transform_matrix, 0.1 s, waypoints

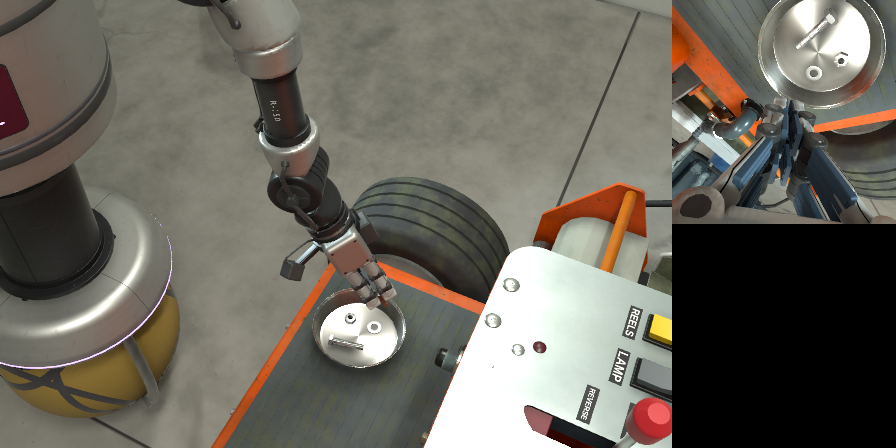R 265 468 137, 20 39 -90, -98 2 -21, 2. Camera 848 206 1051, -61 20 -77, 31 95 1
matrix: 0.067 -0.978 0.196 0.265 -0.921 0.015 0.390 0.468 -0.385 -0.206 -0.900 0.137; gripper: 0.002

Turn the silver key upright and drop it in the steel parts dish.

matrix: 0.064 -0.979 0.196 0.265 -0.921 0.017 0.388 0.468 -0.383 -0.205 -0.900 0.105; gripper: 0.000
